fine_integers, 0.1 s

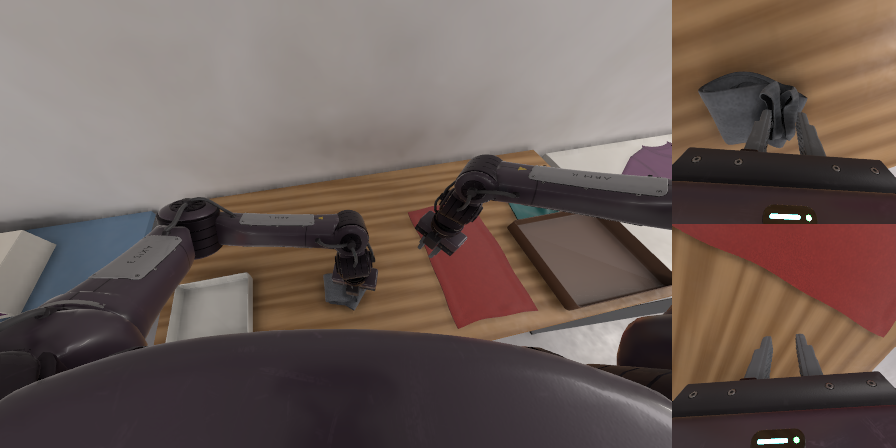R 415 -267 123, -1 0 -100, -75 -67 1, 28. L 328 -60 61, 6 -10 -99, -21 -97 9, 30. Base. Head 0 57. Camera 126 -2 716, 54 0 -84, 0 -100 0
41517,-26743,12344,28648,-12805,-85,2775,32824,-6024,6080,30258,-3204,1145,2993,0,0,0,17,10001

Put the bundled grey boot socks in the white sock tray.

41508,-26738,12350,28649,-12807,-88,2775,32732,-6295,7915,29866,-5159,1171,3593,8,10,0,15,9995
